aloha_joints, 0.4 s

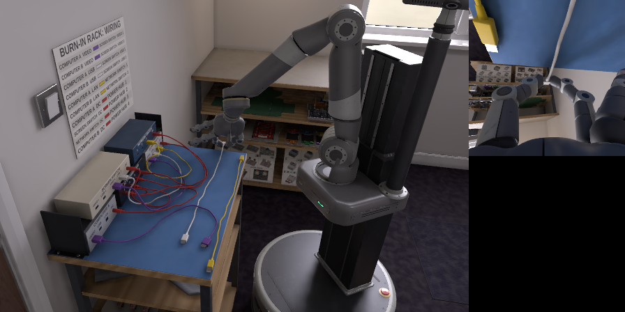R joints 44 1 10 134 -56 45 11, 339 -331 31, -5 -49 -87, 92 -35 14, 9, tips 0 -17 175, 30 126 156, 0 15 177, -30 126 155. Torso joints 534. Base. Camera 811 855 756, -34 -78 -52, -92 38 3
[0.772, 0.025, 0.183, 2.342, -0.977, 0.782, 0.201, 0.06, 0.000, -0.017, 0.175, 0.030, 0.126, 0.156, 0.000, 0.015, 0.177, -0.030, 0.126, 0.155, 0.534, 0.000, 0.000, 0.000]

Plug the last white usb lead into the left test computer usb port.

[0.721, -0.058, 0.218, 2.198, -0.879, 1.062, -0.058, 0.00, 0.000, 0.018, 0.154, 0.030, 0.126, 0.156, 0.000, -0.035, 0.142, -0.030, 0.126, 0.155, 0.534, 0.000, 0.000, 0.000]
